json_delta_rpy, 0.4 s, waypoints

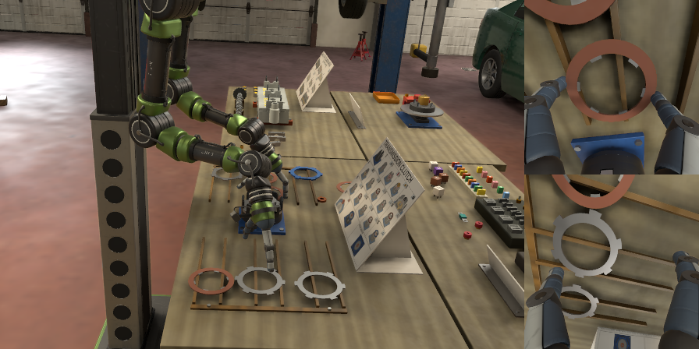R 342 -419 892, 0 -1 -100, -35 94 0, 126, tips 0 -78 144, 12 88 140, -12 104 128. L 378 71 839, 0 0 -100, 97 -23 0, 126, tips 0 65 145, 12 -66 146, -12 -104 128. Base. Camera 293 -1649 1650, 3 92 -40, 100 -1 5

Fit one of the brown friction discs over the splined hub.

{"right": {"position": {"x": 0.0, "y": 0.1, "z": 0.1}, "thumb": {"thumb_x": 0.0, "thumb_y": 0.3, "thumb_z": 0.1}, "index": {"index_x": 0.0, "index_y": 0.4, "index_z": -0.7}, "middle": {"middle_x": 0.0, "middle_y": 0.3, "middle_z": -0.3}}, "left": {"position": {"x": 0.0, "y": 0.0, "z": 3.2}, "grip": 0.93, "thumb": {"thumb_x": 0.0, "thumb_y": -12.0, "thumb_z": 1.9}, "index": {"index_x": 0.0, "index_y": 18.5, "index_z": 2.8}, "middle": {"middle_x": 0.0, "middle_y": 0.0, "middle_z": -0.4}}, "base": {"forward": 0.0, "left": -0.1, "turn_left": 0.0}}
